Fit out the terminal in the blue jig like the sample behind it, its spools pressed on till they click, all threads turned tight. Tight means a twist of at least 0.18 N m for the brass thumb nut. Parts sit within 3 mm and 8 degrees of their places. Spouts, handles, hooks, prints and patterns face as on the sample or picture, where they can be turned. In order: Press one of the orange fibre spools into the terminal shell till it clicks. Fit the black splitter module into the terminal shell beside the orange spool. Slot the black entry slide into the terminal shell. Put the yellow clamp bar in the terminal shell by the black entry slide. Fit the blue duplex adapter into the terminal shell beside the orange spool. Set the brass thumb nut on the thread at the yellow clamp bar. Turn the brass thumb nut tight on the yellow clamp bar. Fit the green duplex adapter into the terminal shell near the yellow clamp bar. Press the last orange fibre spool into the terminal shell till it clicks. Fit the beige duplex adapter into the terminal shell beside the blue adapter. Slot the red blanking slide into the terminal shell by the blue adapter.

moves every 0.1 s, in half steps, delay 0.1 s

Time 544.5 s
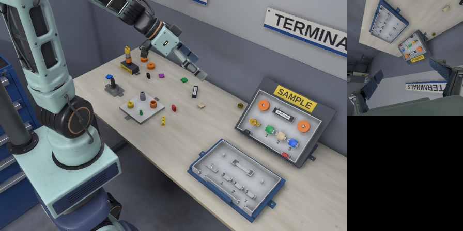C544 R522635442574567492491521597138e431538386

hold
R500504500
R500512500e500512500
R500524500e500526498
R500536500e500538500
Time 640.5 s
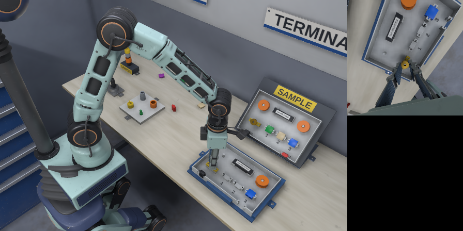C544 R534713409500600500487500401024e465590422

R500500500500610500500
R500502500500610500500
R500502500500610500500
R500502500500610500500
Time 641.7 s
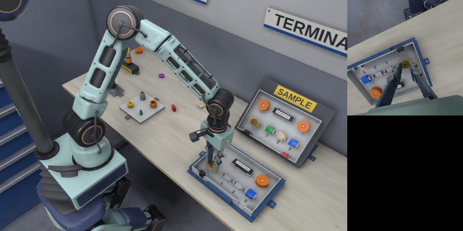C544 R535713409500600500446500584024e468595440

hold
hold
hold
hold
R500500500500454500500
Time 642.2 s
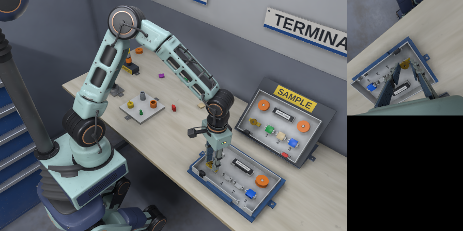C544 R534713409500600501458499591034e468596443

R500500500500408500500
R502498498500392498500
R500498500500390500500
R500500500500390500500
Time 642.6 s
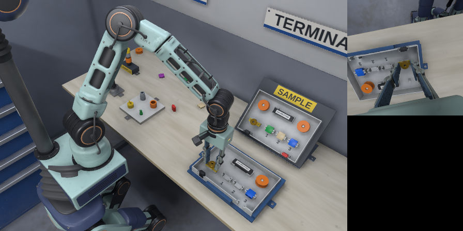C544 R534713409500600500417500556034e467594437

R502500500500390500500
R500500498500388500500
R500498500500388500500
R500500500500392500500
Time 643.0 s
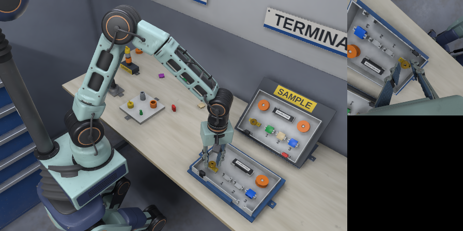C544 R534713409500600500403500475034e466591430

R500500500500392500500
R500500500500390500500
R500500500500390500500
R500500500500390502500
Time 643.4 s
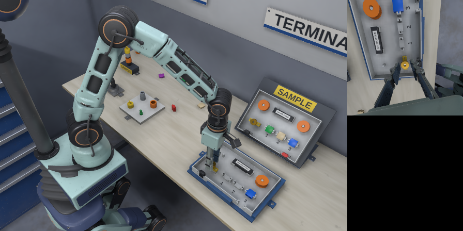C544 R534713409500600500453500412034e465590425

R500500500500390502500
R500500500500390500500
R500500500502390500500
R500500500500390500500
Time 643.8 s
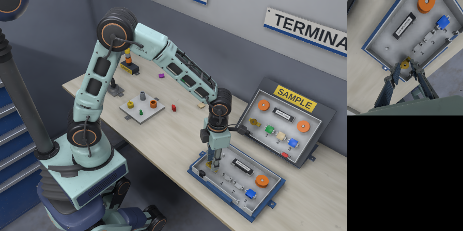C544 R534713409500600500533500406034e465589420

R500500500500390500500
R500498500500392500500
R500498498500390500500
R500500500500390500500
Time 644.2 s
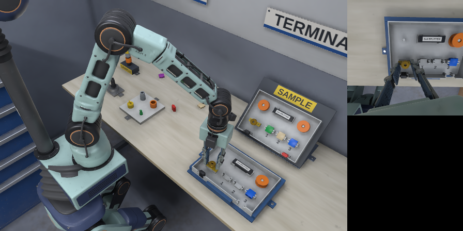C544 R534713409500600500592500461034e465589416

R500500500500390500500
R500500500500388500500
R500500500500390500500
R500500500500400500500
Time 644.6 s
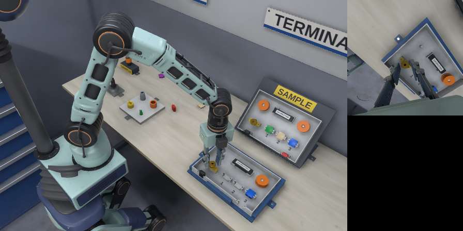C544 R534713409500600500591500542034e464589412

R500500500500416500500
R500500500500452500500
hold
hold
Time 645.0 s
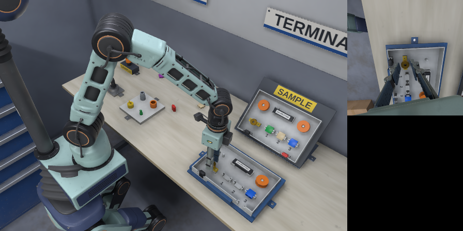C544 R534713409500600500552500586034e464589409

R500500500500500500466
hold
hold
hold
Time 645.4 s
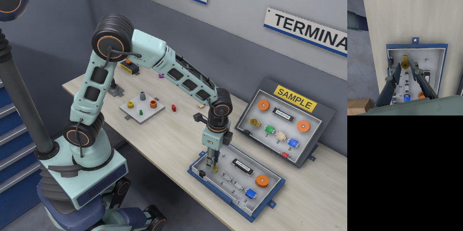C544 R535713409500600500551500586025e464589409

hold
hold
R500500500500508500500
R500500500500546500500
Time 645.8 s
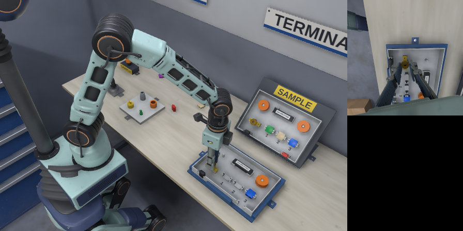C544 R535713409500600500551500586024e464589409

R500500500500588500500
R500500500500608500500
R500500500500610500500
R500500500500610500500
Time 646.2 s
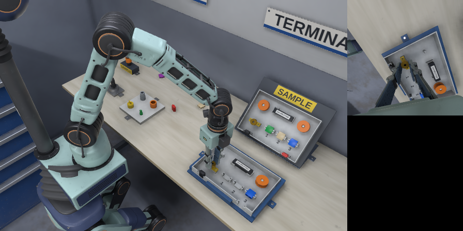C544 R535713409500600500588500547024e465589412

R500500500500610500500
R500500500500610500500
R500500500500610500500
R500500500500610500500
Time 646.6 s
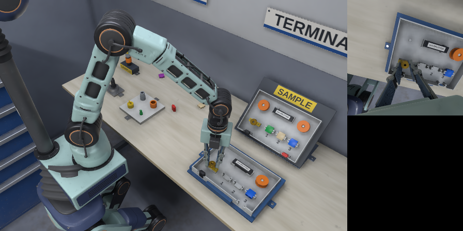C544 R534713409500600500594500466024e465589415

R500500500500610500500
R500500500500610500500
R500500500500612500500
R500500500500610500500
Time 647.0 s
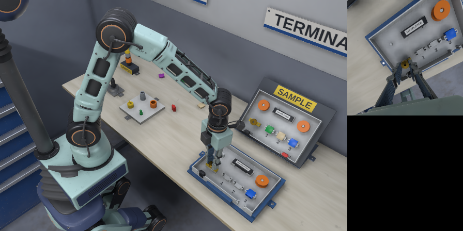C544 R534713409500600500538500408024e465589419

R500500500500610500500
R500500500500610500500e501506528
R500500500500610500500
R500500500500612500500
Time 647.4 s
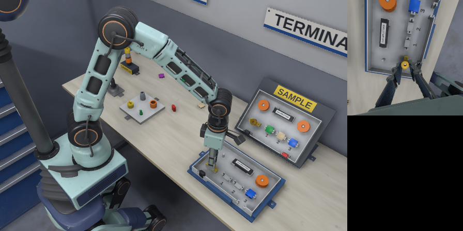C544 R534713409500600500458500409024e466590424

R500500500500610500500
R498500500500610500500
R498500500500608500500
R498500500500608500500
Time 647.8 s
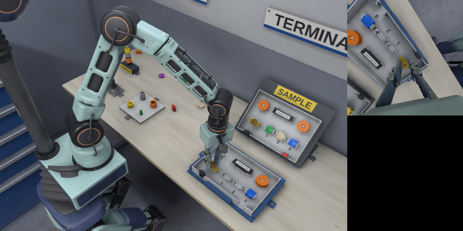C544 R534713409500600500404500472024e466592430

R498500500498610500500
R498500500498610500500
R498500500500608500500
R498500498500598500500
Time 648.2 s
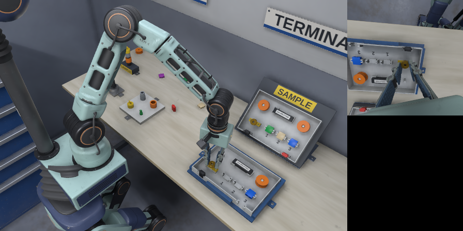C544 R535713409500600500415500552024e467594437

R498500498500584500510
R498500500500548502500
hold
hold
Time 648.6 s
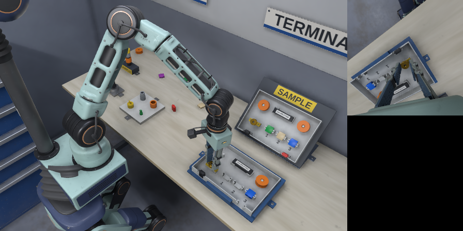C544 R534713409500600501458499591034e468596442

hold
hold
R500500500500454500500
R500500500500408500500
